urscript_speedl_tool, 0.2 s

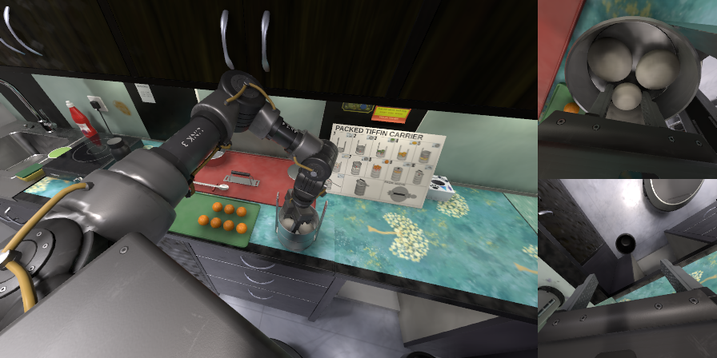R 605 336 -108, 0 100 0, -84 0 54, 110. L 72 580 376, -21 98 -5, 25 0 -97, 48. Base. Head 33 44. Camera 663, 0 69 72, 100 0 0

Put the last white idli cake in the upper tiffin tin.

speedl(in_tool([0.000, 0.000, 0.000, 0.00, 0.00, 0.00]), a=5) # right
rq_move(0) # right
speedl(in_tool([0.002, 0.001, 0.010, 0.00, 0.00, 0.00]), a=5) # left
rq_move(146) # left
set_base([0.000, 0.000, 0.00])
set_head([0.00, 0.00])
